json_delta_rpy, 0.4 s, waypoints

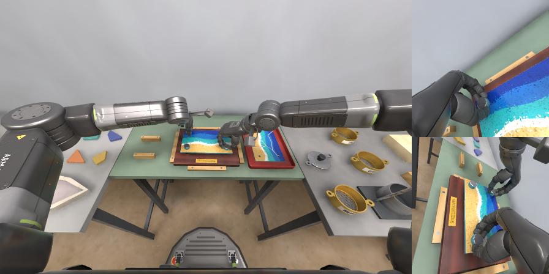R 447 -89 65, 0 -1 -100, 50 87 -1, 17, tips 14 30 124, 25 62 126, 6 63 125, -10 40 61, -21 40 55. L 534 78 66, -1 0 -100, -100 -5 1, 16, tips 16 -30 125, 24 -60 125, 6 -63 125, -10 -40 61, -21 -39 55. Base. Head 0 46. Camera 92 -1 523, 66 0 -75, 0 -100 0

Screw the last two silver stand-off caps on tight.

{"right": {"position": {"x": 0.4, "y": 0.3, "z": 0.3}, "rotation": {"roll": 0.1, "pitch": -0.2, "yaw": -29.6}, "grip": 0.03, "thumb": {"thumb_x": 2.3, "thumb_y": 13.0, "thumb_z": -4.0}, "index": {"index_x": -2.4, "index_y": -8.2, "index_z": -3.1}, "middle": {"middle_x": 0.0, "middle_y": -4.8, "middle_z": -2.9}, "ring": {"ring_x": 0.1, "ring_y": 0.9, "ring_z": -4.6}, "little": {"little_x": -0.3, "little_y": 0.7, "little_z": -3.2}}, "left": {"position": {"x": 1.1, "y": 0.7, "z": 1.3}, "rotation": {"roll": 0.0, "pitch": -0.5, "yaw": -29.1}, "grip": 0.01, "thumb": {"thumb_x": 0.4, "thumb_y": -18.7, "thumb_z": -5.8}, "index": {"index_x": -1.7, "index_y": 8.5, "index_z": -2.8}, "middle": {"middle_x": -0.1, "middle_y": 8.6, "middle_z": -3.7}, "ring": {"ring_x": 0.0, "ring_y": -0.9, "ring_z": -3.9}, "little": {"little_x": -0.2, "little_y": -0.7, "little_z": -2.6}}, "base": {"forward": 0.3, "left": 0.0, "turn_left": 0.0}}
